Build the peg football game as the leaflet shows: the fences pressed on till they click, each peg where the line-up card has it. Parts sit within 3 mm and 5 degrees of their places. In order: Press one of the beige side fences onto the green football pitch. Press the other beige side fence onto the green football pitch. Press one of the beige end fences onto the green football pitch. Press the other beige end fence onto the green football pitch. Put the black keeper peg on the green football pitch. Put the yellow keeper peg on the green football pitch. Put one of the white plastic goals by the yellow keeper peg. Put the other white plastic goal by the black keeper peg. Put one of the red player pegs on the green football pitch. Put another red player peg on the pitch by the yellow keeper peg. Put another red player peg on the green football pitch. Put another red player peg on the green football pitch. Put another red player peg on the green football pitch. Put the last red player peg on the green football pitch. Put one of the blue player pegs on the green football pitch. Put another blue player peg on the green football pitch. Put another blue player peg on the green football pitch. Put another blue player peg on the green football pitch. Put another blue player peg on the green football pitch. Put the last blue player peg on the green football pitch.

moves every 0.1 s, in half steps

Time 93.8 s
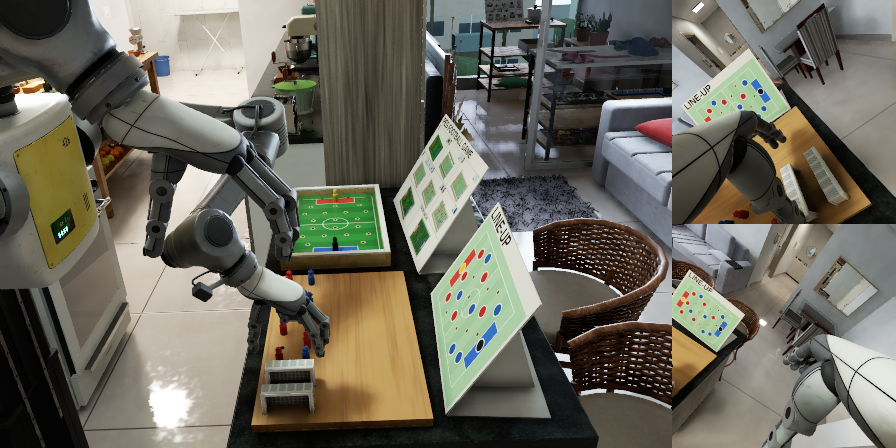C527 R472566370500600500600500499104t509490633i525612635m507613635r489613631e365541346 L475656439499600501400499501095t510505634i526393636m507393636r489456571e461588529

L492520449e486516448
L496522471
L498512489498498498500
hold
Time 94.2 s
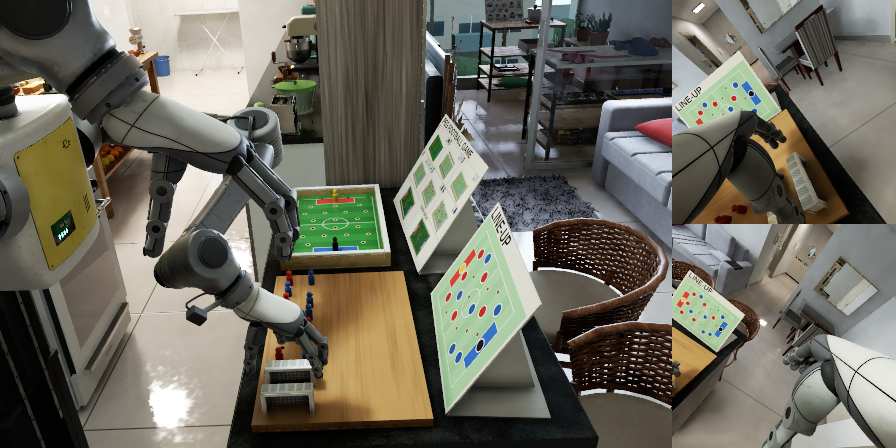C527 R472566370500600500600500499104t509490633i525612635m507613635r489613631e365541346 L474660433500600500400500500095t510505634i526393636m507393636r489456571e458591521

L497500504
hold
hold
hold
L499498506
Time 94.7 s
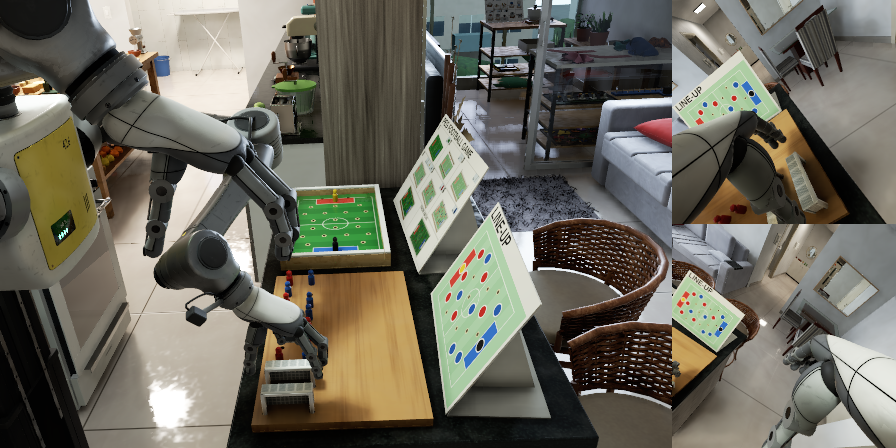C527 R472566370500600500600500499104t509490633i525612635m507613635r489613631e365541346 L474660433500600500400500500095t510505634i526393636m507393636r489456571e458591521

L498498508
hold
hold
hold
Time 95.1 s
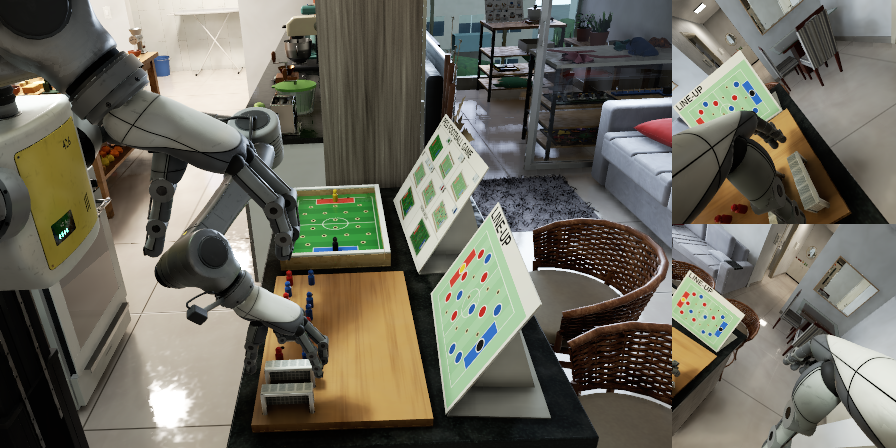C527 R472566370500600500600500499104t509490633i525612635m507613635r489613631e365541346 L474660433500600500400500500095t510505634i526393636m507393636r489456571e459591521

hold
L498516502
L500534502
L500542502
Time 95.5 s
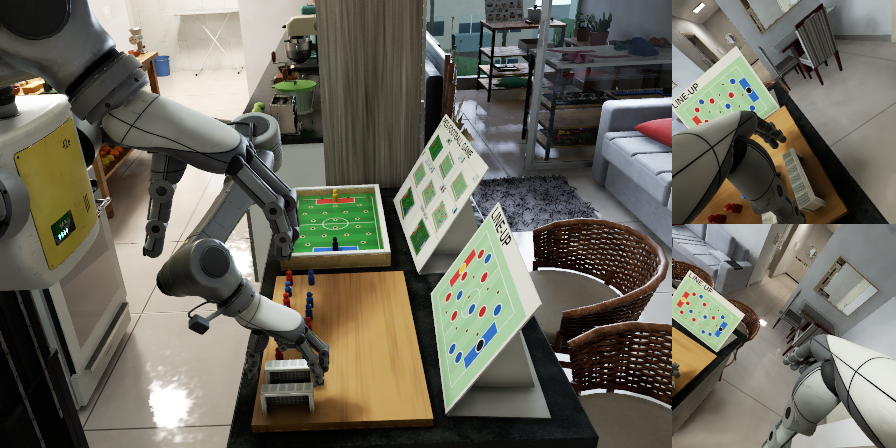C527 R472566370500600500600500499104t509490633i525612635m507613635r489613631e365541346 L474665433500600500400500500095t510505634i526393636m507393636r489456571e458594521

L498540502
L498530502
L498516502
L497506504
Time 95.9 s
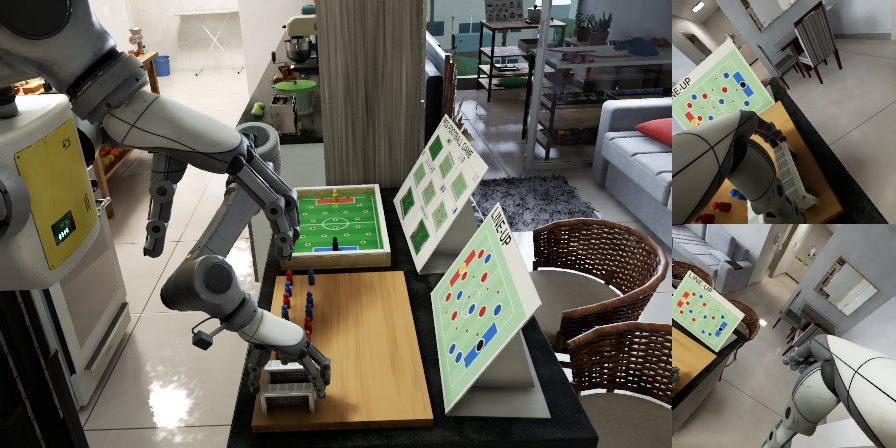C527 R472566370500600500600500499104t509490633i525612635m507613635r489613631e365541346 L475671433500600500400500500095t510505634i526393636m507393636r489456571e457599520

hold
hold
hold
Lt502490500i500503500m499509500
hold
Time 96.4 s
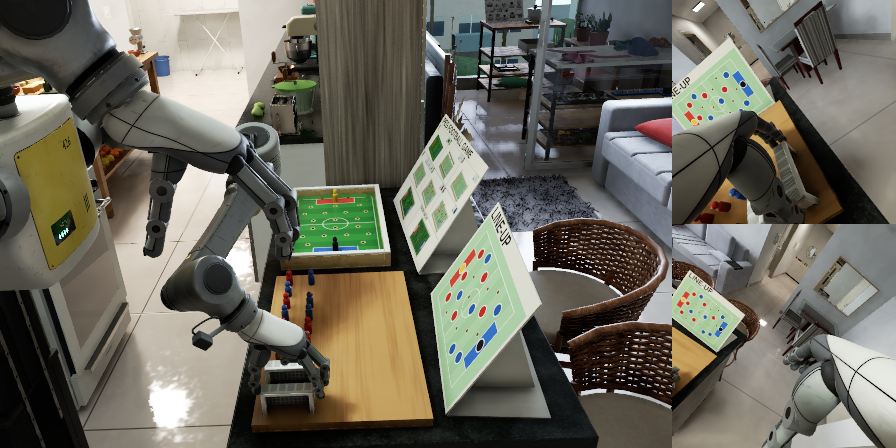C527 R472566370500600500600500499104t509490633i525612635m507613635r489613631e365541346 L474672433500600500400500500086t510499634i525395636m506398636r489456571e457599520

Li500503500
Lt501494499i500504500m500506499
Lt501492499i499505500m501509499
Lt502489498i499505499m501511498
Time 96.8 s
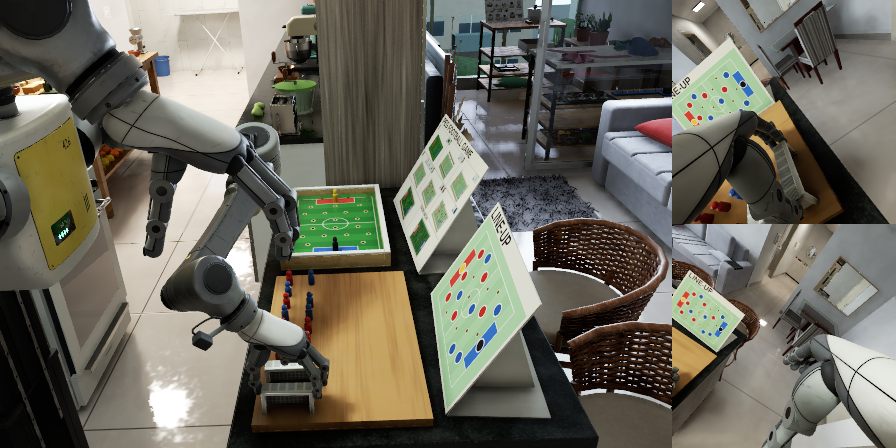C527 R472566370500600500600500499104t509490633i525612635m507613635r489613631e365541346 L474672433500600500400500500081t511496633i525399636m507400635r489456571e457599520

Lt502487499m501512498
Lt502487500i500506499m500515498
Lt502487501i499510500m499518499
hold
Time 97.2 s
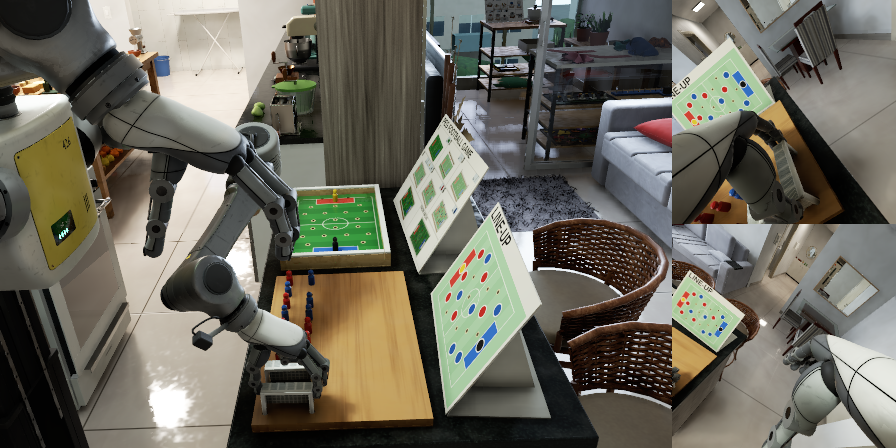C527 R472566370500600500600500499104t509490633i525612635m507613635r489613631e365541346 L474672433500600500400500500080t511497633i525401634m507401635r489456571e457599520

hold
L498466502e502476498
L497434505e507456504
L503420527e513452525
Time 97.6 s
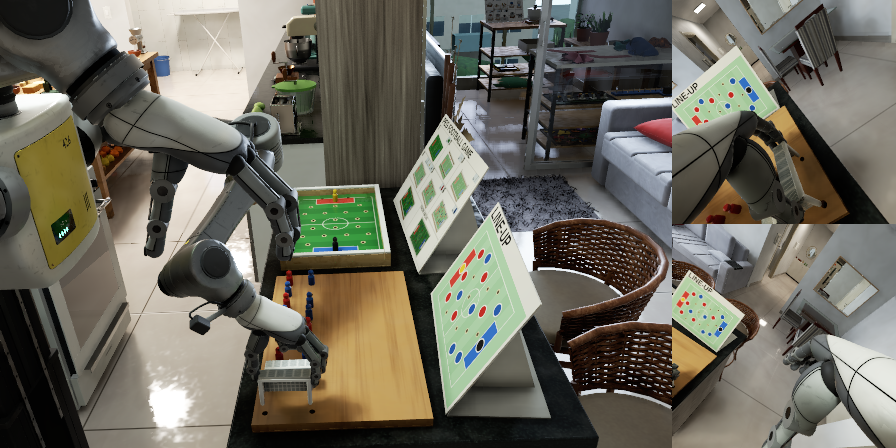C527 R472566370500600500600500499104t509490633i525612635m507613635r489613631e365541346 L475663434501600500400501500080t511499633i524402635m507403635r489456571e458594521

L510420551e518452553
L518436579e519460574
L524460599e517472595
L527478608e512480599
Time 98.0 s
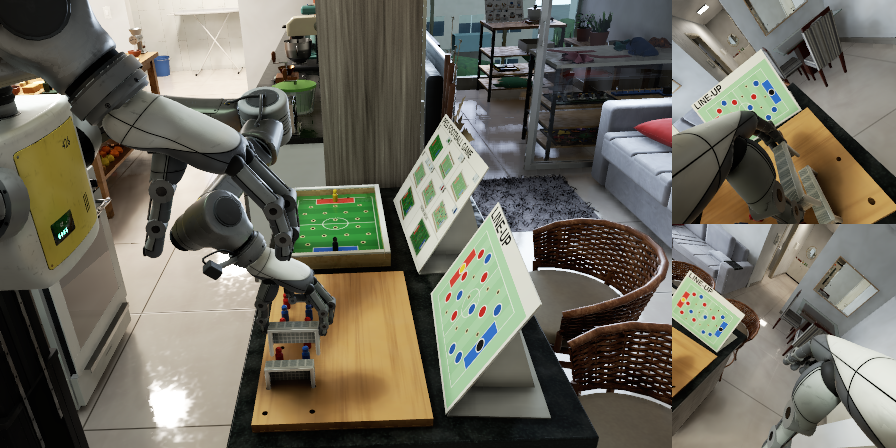C527 R472566370500600500600500499104t509490633i525612635m507613635r489613631e365541346 L479651451501600499400501500080t511499633i524402635m507403635r489456571e462585537

L528488610502500502500e505486603
L526494610e499488604
L526498610e492494605
L524500609e488492606
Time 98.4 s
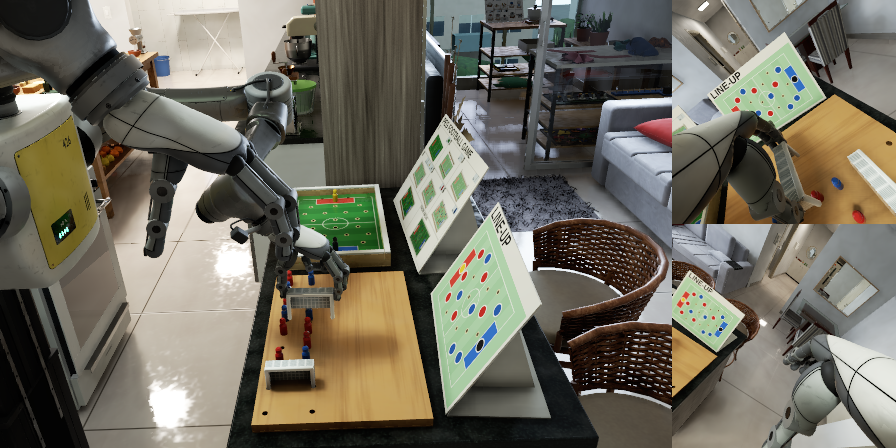C527 R472566370500600500600500499104t509490633i525612635m507613635r489613631e365541346 L485650475500600500400500500080t511499633i524402635m507403635r489456571e462583561

L526498610e479488600
L526498610e473490599
L524498609e467492597
L522498609e462492596
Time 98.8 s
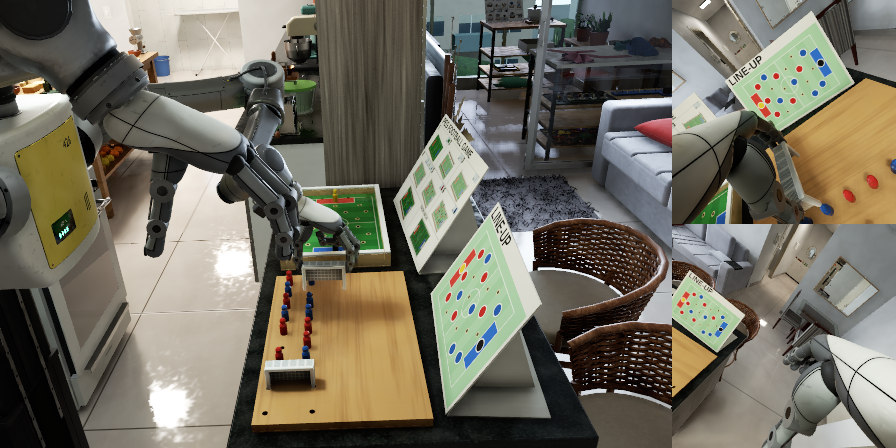C527 R472566370500600500600500499104t509490633i525612635m507613635r489613631e365541346 L491650499500600500400500500080t511499633i524402635m507403635r489456571e456580584

L522498611e456488595
L520498610e451488590
L516500610e446492585
L516498610e443490578
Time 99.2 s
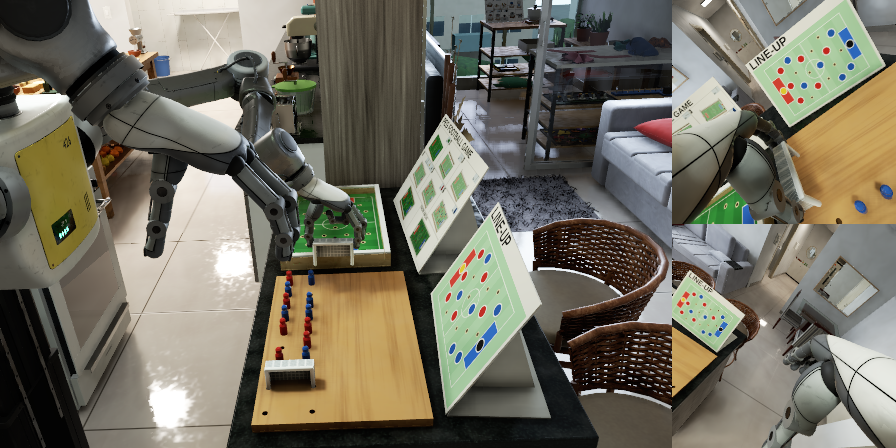C527 R472566370500600500600500499104t509490633i525612635m507613635r489613631e365542346 L496650523500600500400500500080t511499633i524402635m507403635r489456571e444578604

L514496611e440484573
L511496613e437484567
L509500612e433486566
L507500612e432484559
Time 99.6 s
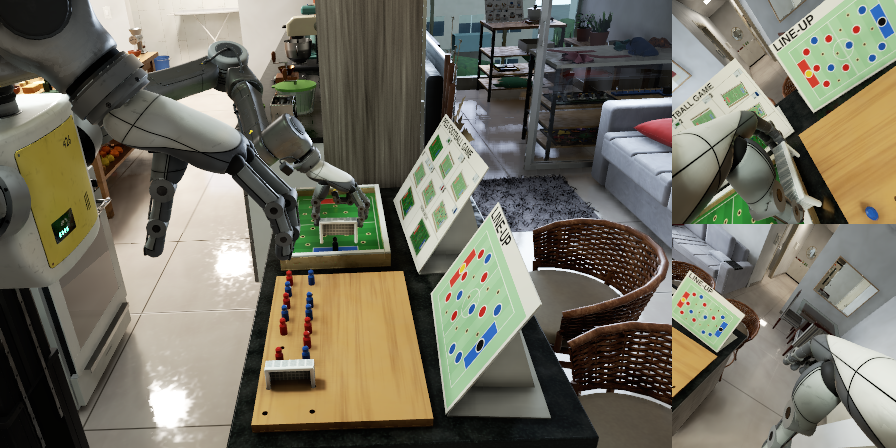C527 R472566370500600500600500499104t509490633i525612635m507613635r489613631e365542345 L498650547500600500400500500080t511499633i524402635m507403635r489456571e430575620

L505498611e434482550
L501498611
L499498610
L499496610
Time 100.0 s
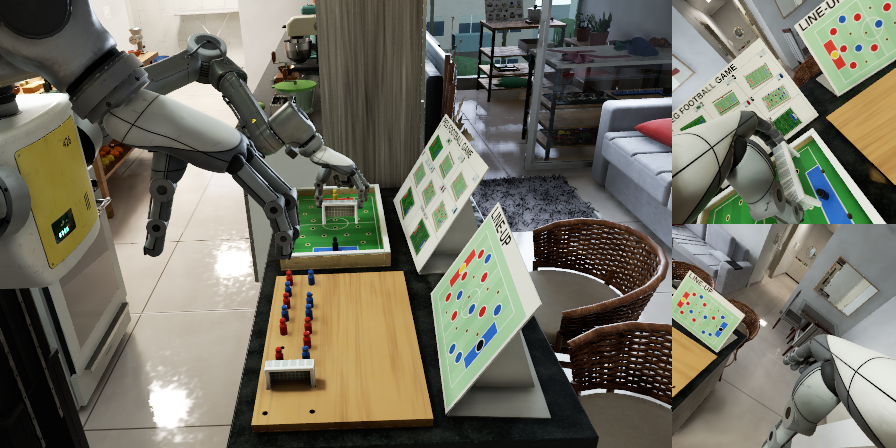C527 R472566371500600500600500499104t509490633i525612635m507613635r489613631e365541346 L499650572500600500400500500080t511499633i524402635m507403635r489456571e414571631

L495498611
L493498611e444478523
L493498611
L494496609
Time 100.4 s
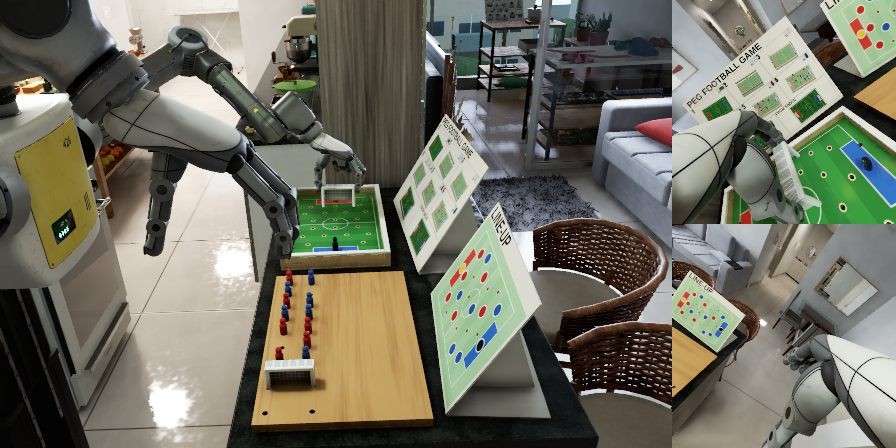C527 R472566371500600500600500499104t509490633i525612635m507613635r489613631e365541346 L498650596500600500400500500080t511499633i524402635m507403635r489456571e401567636

L492498609
L491498611
L491498611
L490498608
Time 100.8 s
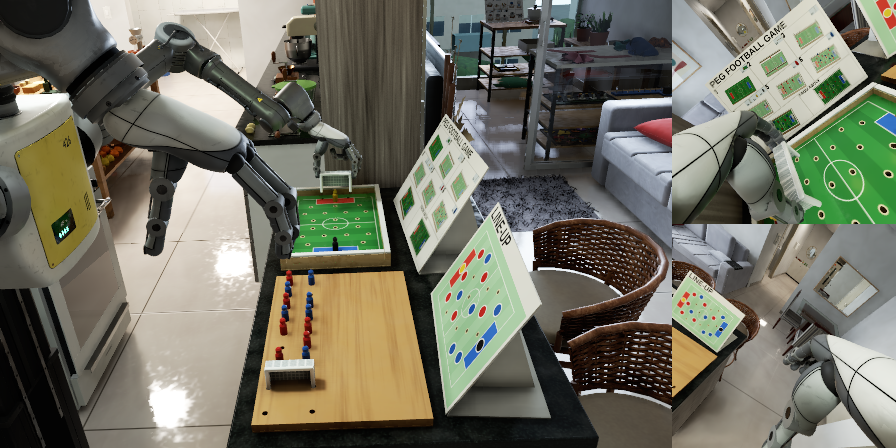C527 R472566371500600500600500499104t509490633i525612635m507613635r489613631e365541346 L497650620500600500400500500080t511499633i524402635m507403635r489456571e392564639

L490502608
L492510609e498494500
L493520601e513498497
L495530583
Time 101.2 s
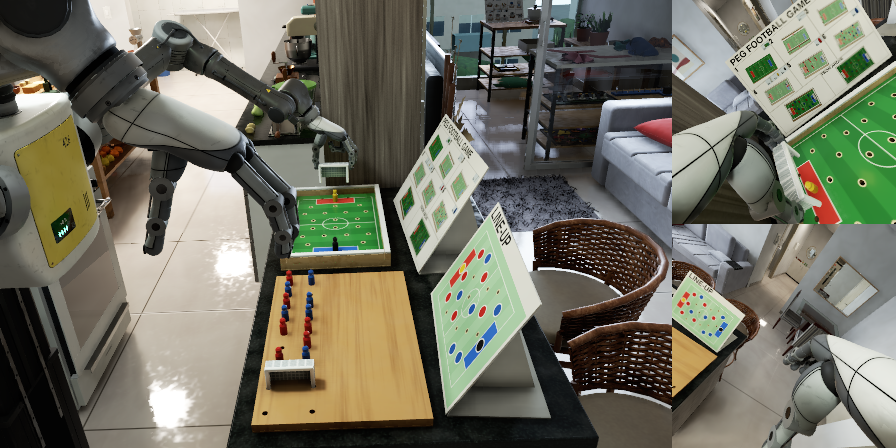C527 R472566371500600500600500499104t509490633i525612635m507613635r489613631e365541346 L495654643500600499400500500080t511499633i524402635m507403635r489456571e391563639

L494542560
L495544534
L496540511
L496522501
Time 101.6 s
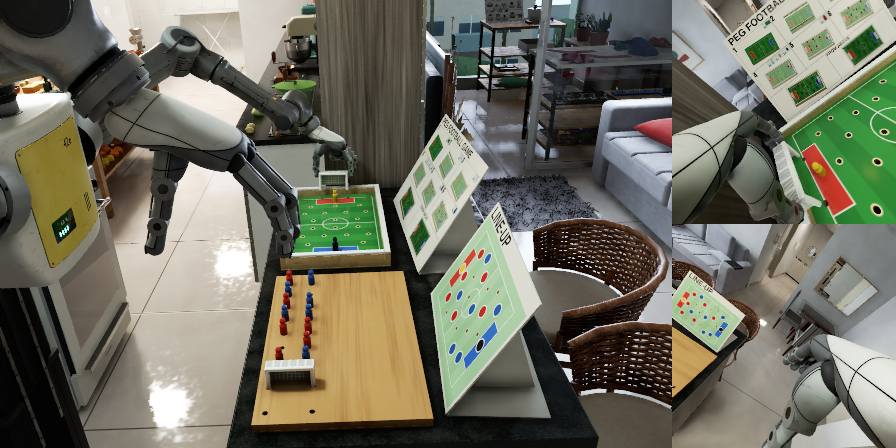C527 R472566371500600500600500499104t509490633i525612635m507613635r489613631e365541346 L495663650500600500400500500080t511499633i524402635m507403635r489456571e394567639

hold
hold
hold
hold
L498498498
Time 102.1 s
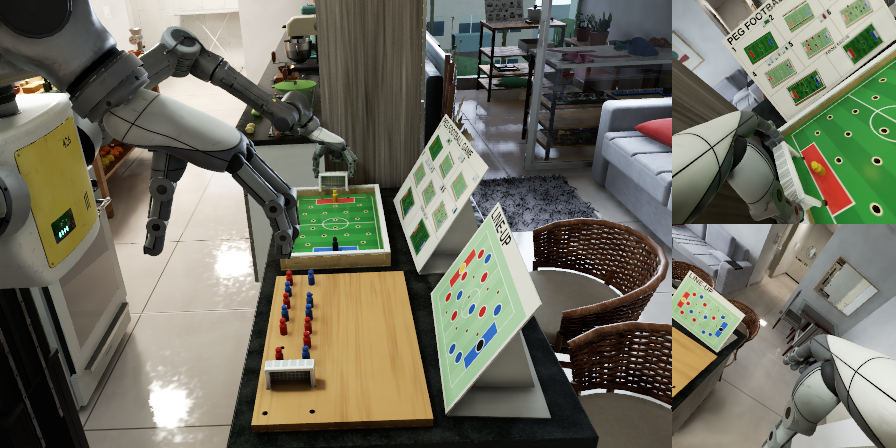C527 R472566371500600500600500499104t509490633i525612635m507613635r489613631e365541346 L495663650500600500400500500080t511499633i524402635m507403635r489456571e395567639

L499498496
hold
hold
hold
L500498498500498500500
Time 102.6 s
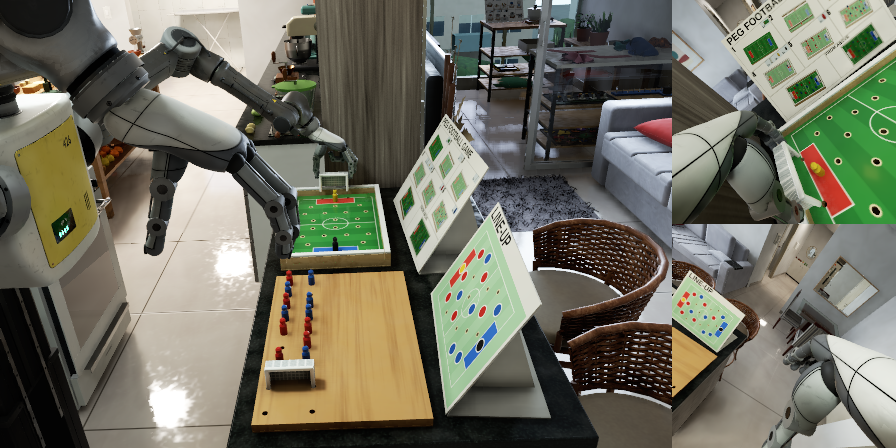C527 R472566371500600500600500499104t509490633i525612635m507613635r489613631e365541346 L495663649500600500400500500080t511499633i524402635m507403635r489456571e395567639

L500500498502496498500
L500502498
L498506500
L498510500
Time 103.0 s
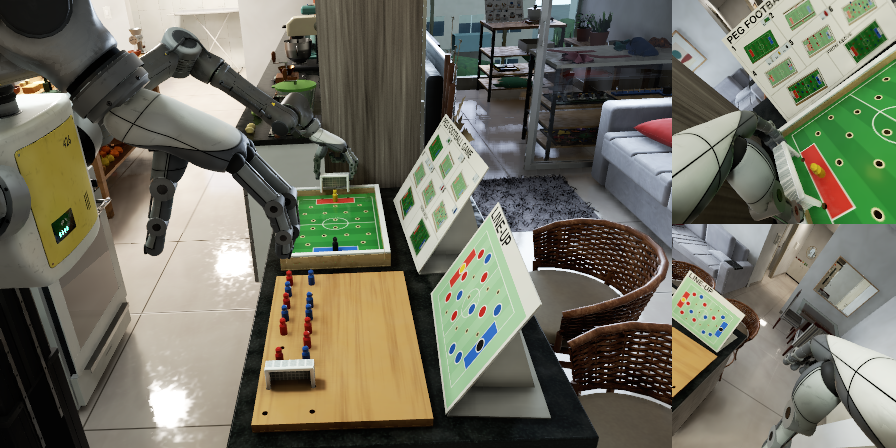C527 R472566371500600500600500499104t509490633i525612635m507613635r489613631e365541346 L495664649500600501400500498080t511499633i524402635m507403635r489456571e395568639

L496516499
L496518499
L496520499
L498520498
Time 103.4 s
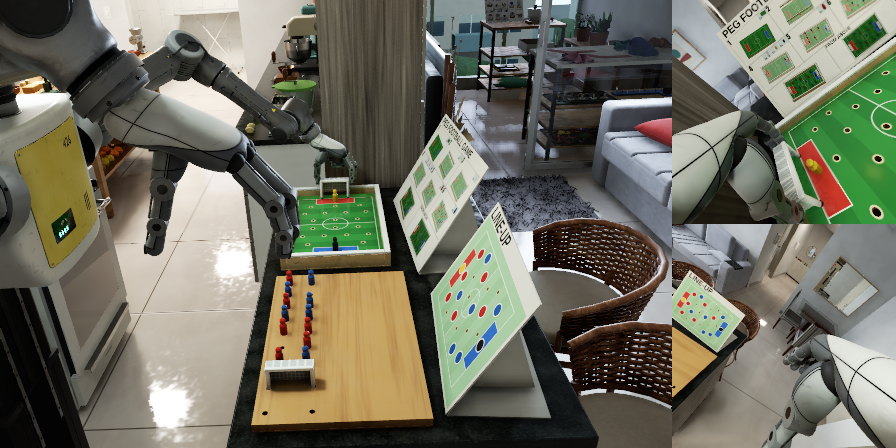C527 R472566371500600500600500499104t509490633i525612635m507613635r489613631e365541346 L495669649500600501400500498080t511499633i524402635m507403635r489456571e396570639

L498518498
L498510500
L498502500
hold
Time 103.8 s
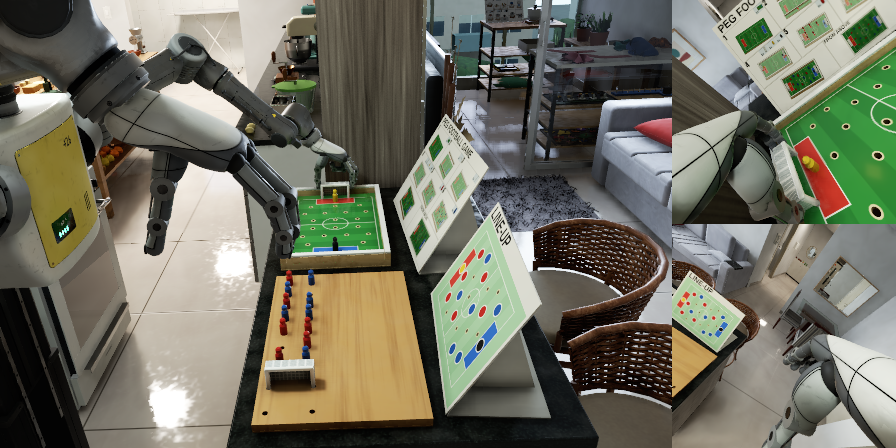C527 R472566371500600500600500499104t509490633i525612635m507613635r489613631e365541346 L495671649500600501400500498080t511499633i524402635m507403635r489456571e397572639

hold
Lt501497501i501500501m500500501
Lt500499500i500500501m500500501
Lt500499500i500500499m500501500
Lt500499500i499500499m500501499
Lt500501500m500500499
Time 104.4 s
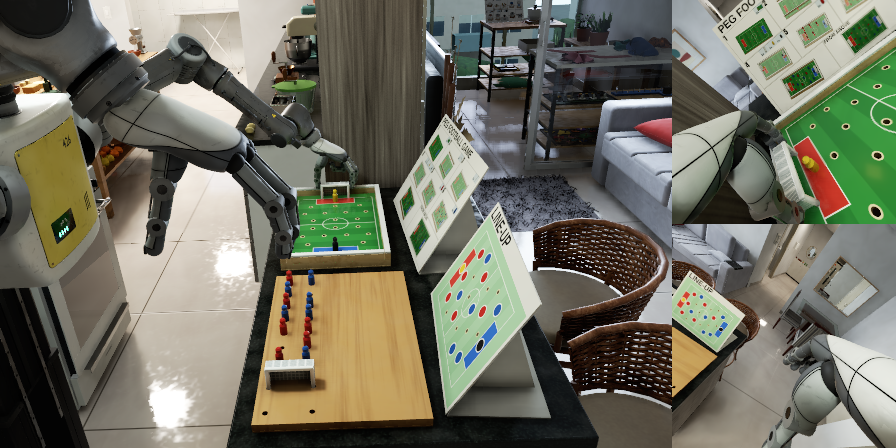C527 R472566371500600500600500499104t509490633i525612635m507613635r489613631e365541346 L495671649501600501400501498083t510500633i524401634m507401635r489456571e397572639

Li500499500m500499500
Lt500503500i500497500m500497500
Lt499506500i501493500m500494500
Lt499506500i501492501m500493500
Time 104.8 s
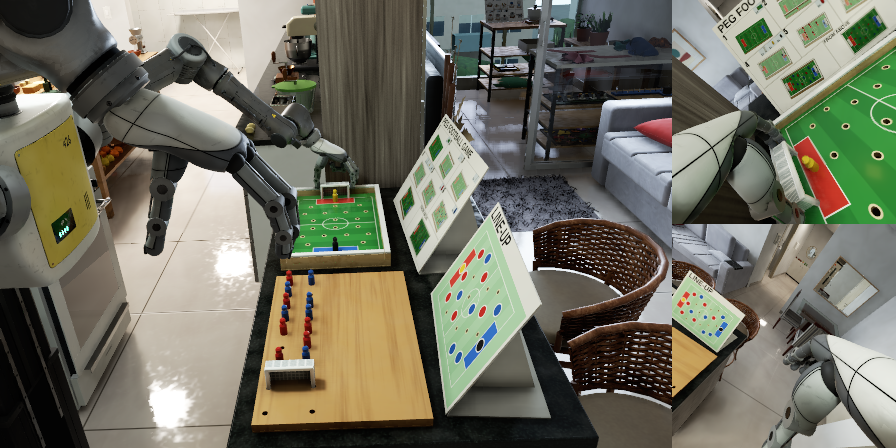C527 R472566371500600500600500499104t509490633i525612635m507613635r489613631e365541346 L495671649500600501400500498091t510504633i524397634m507397635r489456571e397572639

Lt500502500i501495501
Lt500499500
Lt500498500i501501500
hold
hold
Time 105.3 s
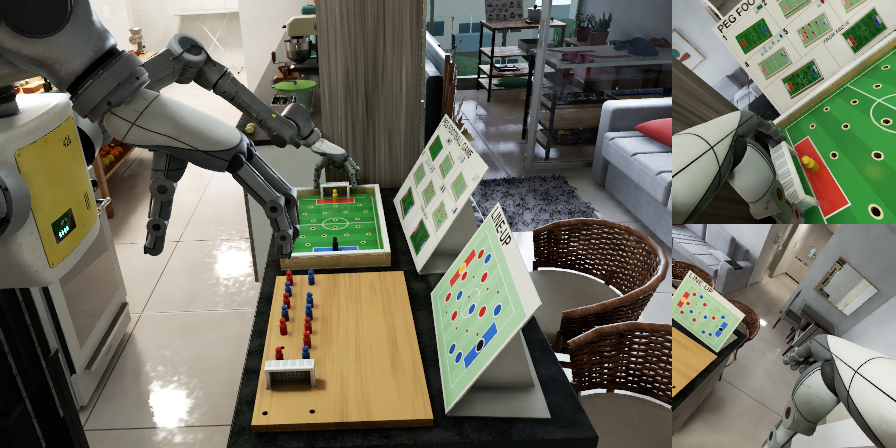C527 R472566371500600500600500499104t509490633i525612635m507613635r489613631e365541346 L495671649500600501400500498096t510505633i526393635m507393635r489456571e397572639

L496466497
L496434491500502500500
L487426467500514500500
L480436439500528500500
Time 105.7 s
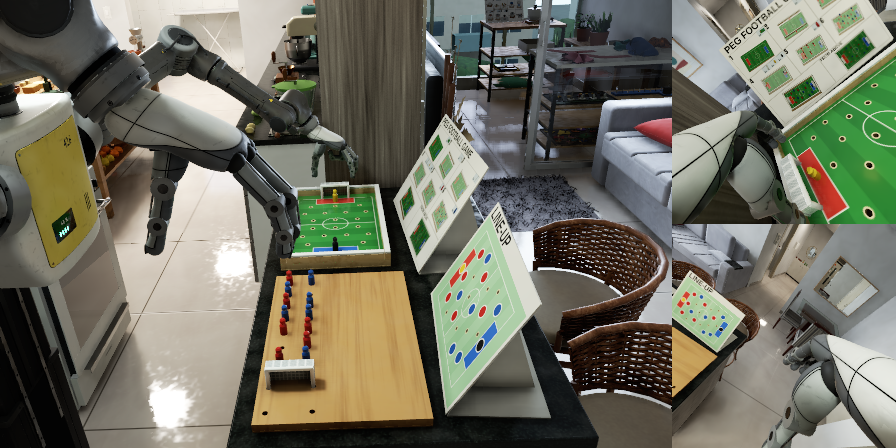C527 R472566371500600500600500499104t509490633i525612635m507613635r489613631e365541346 L494659645501600501400501506096t510505633i526393635m507393635r489456571e393566639

L477454424500534500500
L474474417500536502500
L475486415498538502500e496484497
L474492417498538502500
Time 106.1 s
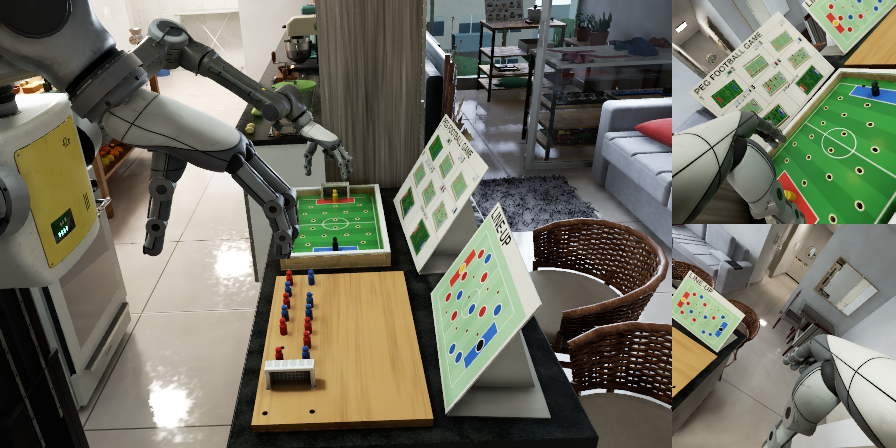C527 R472566371500600500600500499104t509490633i525612635m507613635r489613631e365541346 L489654627501600501405501533096t510505633i526393635m507393635r489456571e388562639

L474496417500538502500
L472498417500538502500
L473498415498538502500
L475500415498538502500
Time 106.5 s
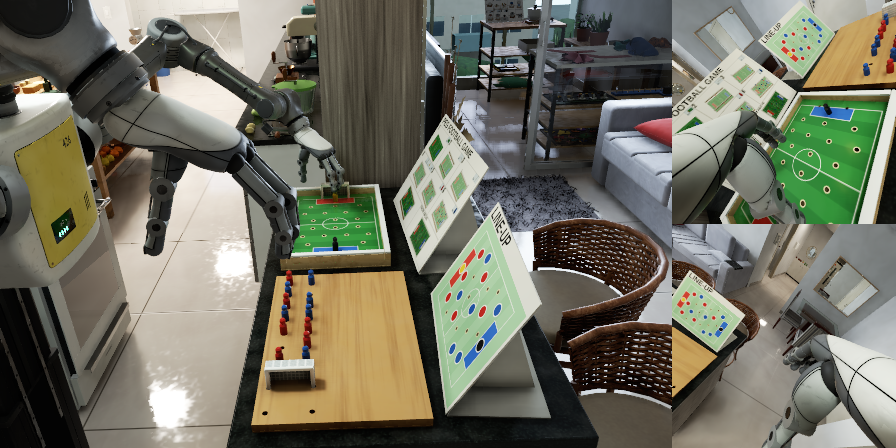C527 R472566371500600500600500499104t509490633i525612635m507613635r489613631e365541346 L484654609501600501418500558096t510505633i526393635m507393635r489456571e388561639

L474500417498538502500
L474498417498538502500
L474500417500538502500
L477500415500538502500e535502491
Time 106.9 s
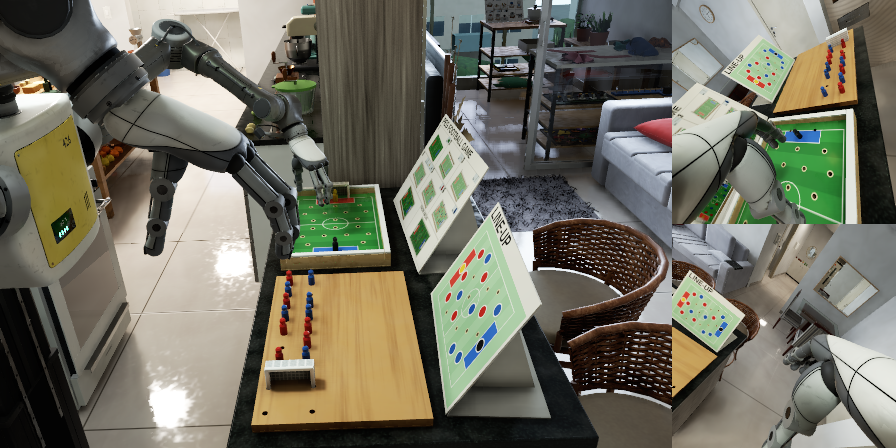C527 R472566371500600500600500499104t509490633i525612635m507613635r489613631e365541346 L479654591501600501438500579096t510505633i526393635m507393635r489456571e391562639

L479498416498538500500e539502488
L478498418498538500500
L480500418498538502500
L480500418500538502500
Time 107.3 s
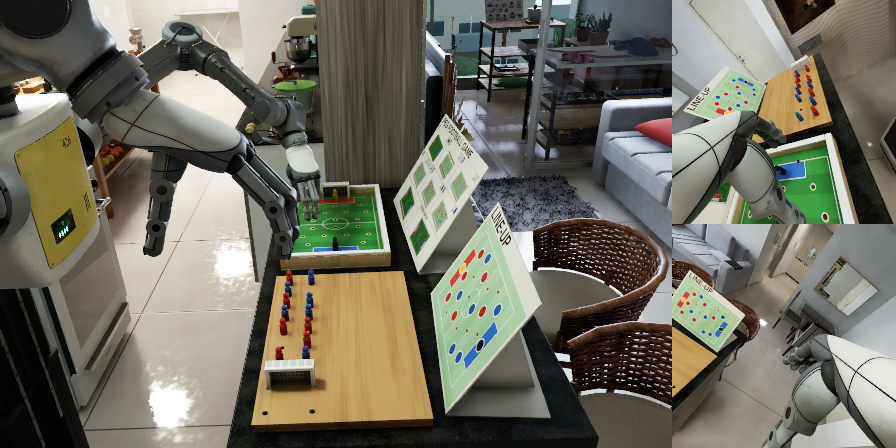C527 R472566371500600500600500499104t509490633i525612635m507613635r489613631e365541346 L475654573501600500464500593096t510505633i526393635m507393635r489456571e399563636

L483500417500536502500
L485498417498536500500
L484498419498538500500e561510472
L486498419500538502500e564510468
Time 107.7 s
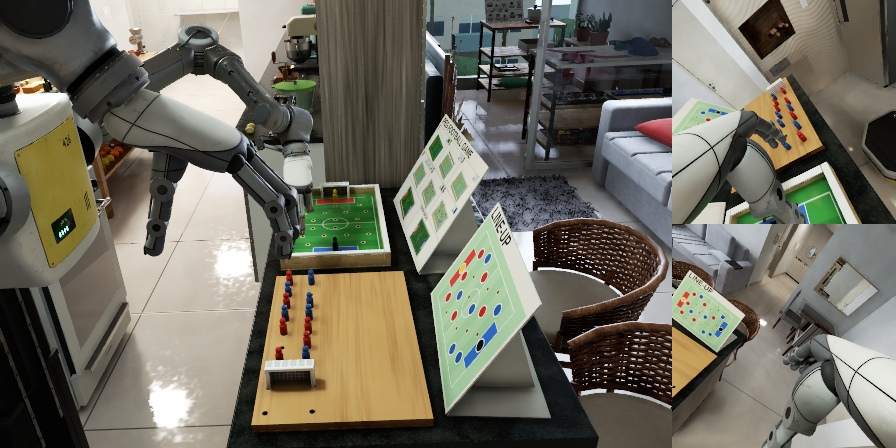C527 R472566371500600500600500499104t509490633i525612635m507613635r489613631e365541346 L472654555501600500492500600096t510505633i526393635m507393635r489456571e410565632

L489498418500536502500e567512463
L490498418500536500500e568514457
L490498418498536500500e567516455
L492498419498536500500e568520449
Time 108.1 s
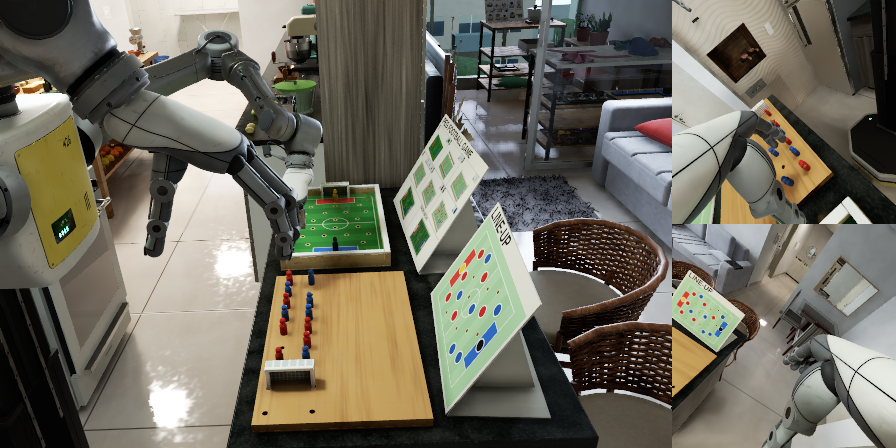C527 R472566370500600500600500499104t509490633i525612635m507613635r489613631e365541346 L471654537500600500519500598096t510505633i526393635m507393635r489456571e425568623

L494498419500536500500e569520443
L495498417500538500500e568518437
L495498417500538500500e568522430
L497500418500536502500e565524426
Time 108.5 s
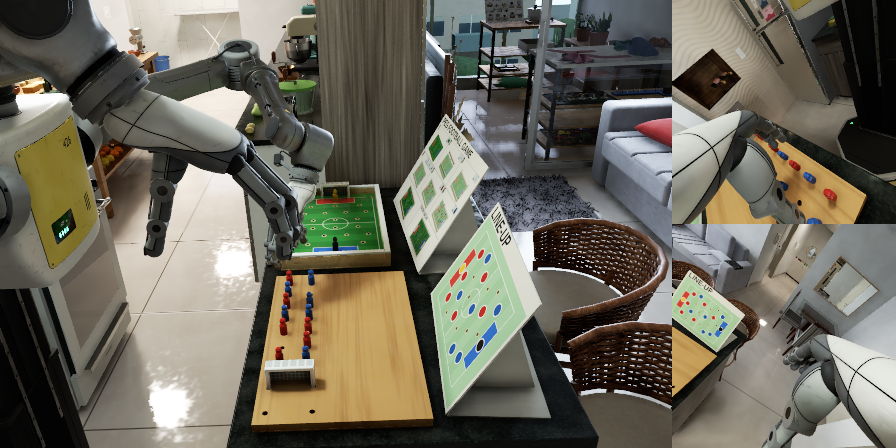C527 R472566370500600500600500499104t509490633i525612635m507613635r489613631e365541346 L470654518500600500547500588096t510505633i526393635m507393635r489456571e440572610

L499498418498536500500e559520422
L498498420498536500500e556520416
L500498420500536500500e554524409
L503498419500536500500e549522404
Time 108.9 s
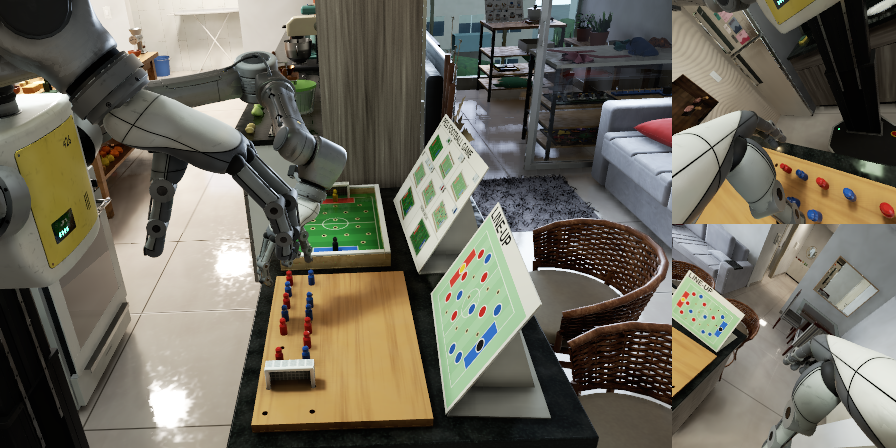C527 R472566370500600500600500499104t509490633i525612635m507613635r489613631e365541346 L471654500499600500570500572096t510505633i526393635m507393635r489456571e452576591

L501498418500536500500e544522399
L501498418500536498500e538522396
L503498419498536498500e530518394
L503498419498538500500e526516385
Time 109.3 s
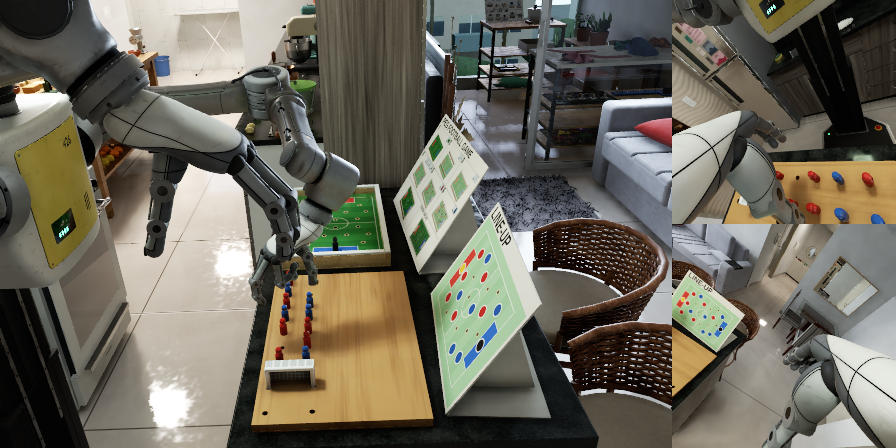C527 R472566370500600500600500499104t509490633i525612635m507613635r489613631e365541346 L472654481499600500587501549096t510505633i526393635m507393635r489456571e460580569

L503500419500538500500
L503500419500536498500
L503502419500536498500
L502506421500536498500e492514374
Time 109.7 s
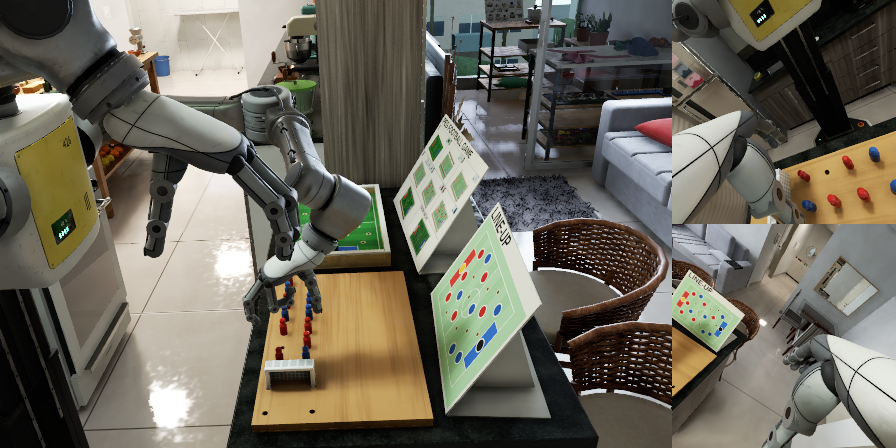C527 R472566370500600500600500499104t509490633i525612635m507613635r489613631e365541346 L473654462499600500597501522096t510505633i526393635m507393635r489456571e463585543

L501510425500534498500e481514374
L502514431498530498500e474518380
L498520449498524498500e473520404
L498526471500516498500
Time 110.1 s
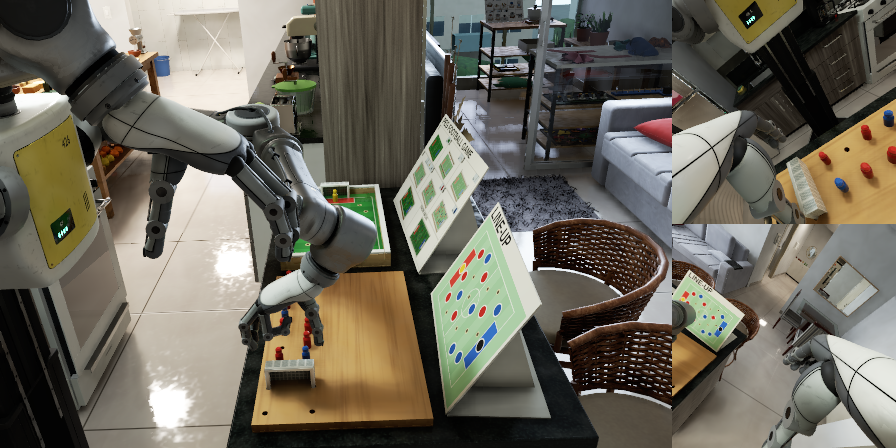C527 R472566370500600500600500499104t509490633i525612635m507613635r489613631e365541346 L474659449499600500600501501096t510505633i526393635m507393635r489456571e458588519

L498516489
hold
hold
hold
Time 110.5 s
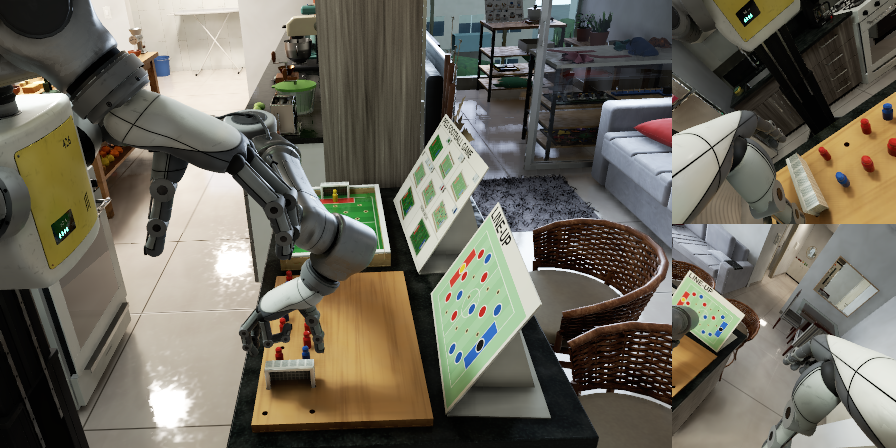C527 R472566371500600500600500499104t509490633i525612635m507613635r489613631e365541346 L474660448499600500600501500096t510505633i526393635m507393635r489456571e457590516

hold
hold
hold
L497498505
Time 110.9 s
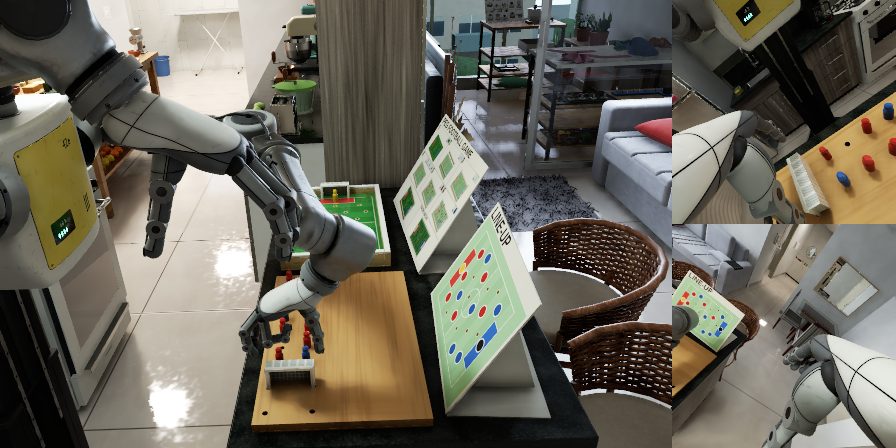C527 R472566370500600500600500499104t509490633i525612635m507613635r489613631e365541346 L474660447499600501600501500096t510505633i526393635m507393635r489456571e457590516

hold
hold
hold
hold
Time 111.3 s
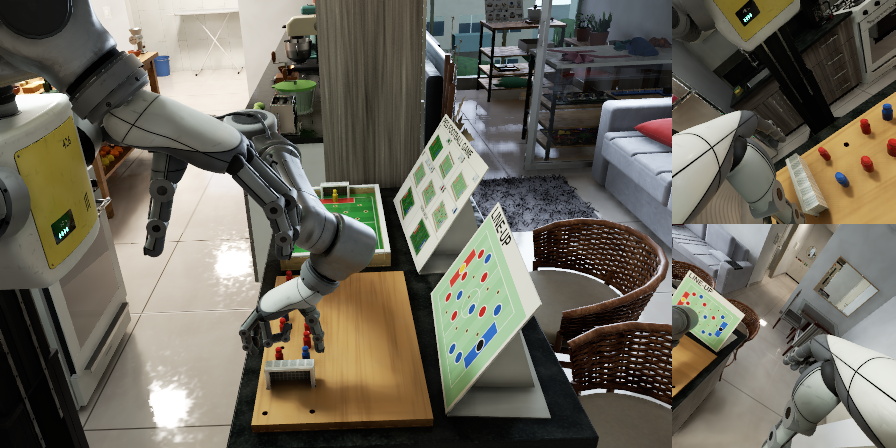C527 R472566370500600500600500499104t509490633i525612635m507613635r489613631e365541346 L474660448499600500600501500096t510505633i526393635m507393635r489456571e457590516

L498516502500502498500
L497536504
L497542504
L499538504498500500500
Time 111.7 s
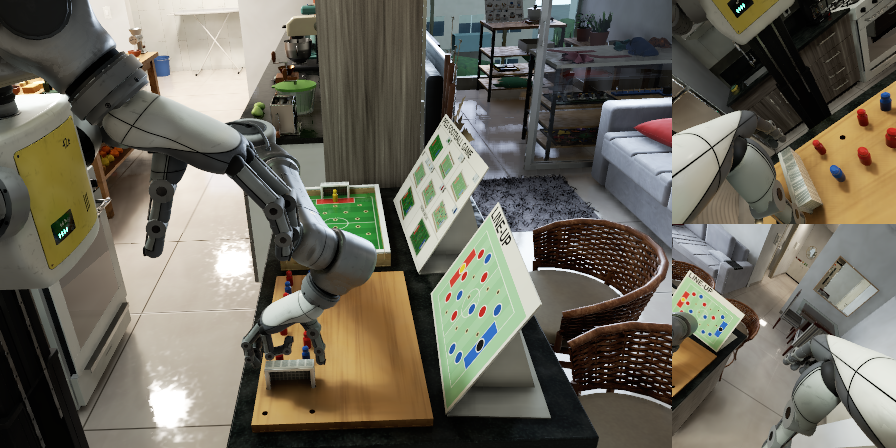C527 R472566370500600500600500499104t509490633i525612635m507613635r489613631e365541346 L475668448500600501600500499096t510505633i526393635m507393635r489456571e456594514

L497530504
L497518504
L495508503
L495500503
